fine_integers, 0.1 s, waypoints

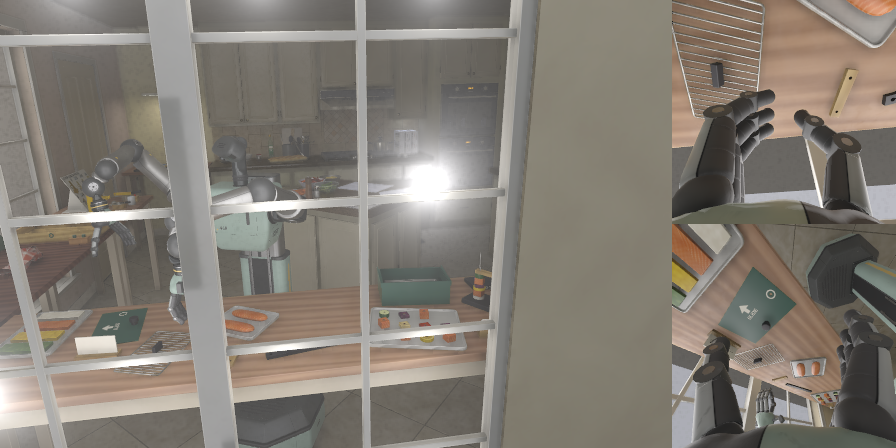R 406 -383 255, 6 23 -97, -97 24 0, 126, tips 0 -75 145, 23 74 147, 0 74 147, -23 74 147. L 641 88 136, -1 0 -100, -21 98 1, 22, tips 0 21 145, 23 -19 146, 0 -19 147, -23 -19 147. Base. Camera 1743 884 784, -92 -26 -28, -27 96 -3
40575,-38285,25450,-18204,23188,2137,12610,0,-7531,14509,2303,7363,14674,0,7362,14674,-2303,7363,14674,64144,8848,13594,3266,-31155,-73,2235,0,2113,14483,2303,-1896,14644,0,-1892,14655,-2303,-1905,14679,0,0,0

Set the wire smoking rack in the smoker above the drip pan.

40518,-38026,25565,-18132,23213,2071,12610,0,-7528,14510,2303,7360,14675,0,7360,14675,-2303,7360,14675,64101,9105,13612,3117,-31198,-55,2191,0,2174,14427,2303,-1933,14640,0,-1929,14652,-2303,-1962,14677,544,-1426,-382
